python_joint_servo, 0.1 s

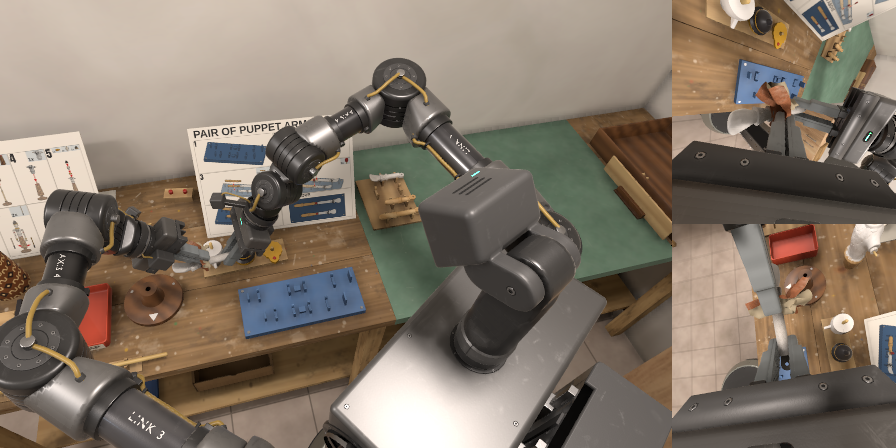R joints 101 16 -101 105 -49 -7 -63, 543 31 229, 25 49 -83, 88 -47 -2, 14. L joints 96 21 -97 69 -68 48 120, 567 79 251, -34 -61 -72, -33 -64 70, 2. Torso joints 738. Base. Camera 49 292 1047, 38 -47 -80, -73 -68 5
right.servo_j([1.761, 0.282, -1.770, 1.826, -0.858, -0.115, -1.098])
right.gripper.move(0.014)
left.servo_j([1.681, 0.370, -1.699, 1.205, -1.183, 0.843, 2.090])
left.gripper.move(0.002)
torso.move(0.738)
base.move(0.000, 0.000, 0.000)

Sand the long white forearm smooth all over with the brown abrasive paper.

right.servo_j([1.759, 0.287, -1.769, 1.830, -0.852, -0.118, -1.102])
right.gripper.move(0.000)
left.servo_j([1.667, 0.370, -1.682, 1.210, -1.175, 0.842, 2.100])
left.gripper.move(0.000)
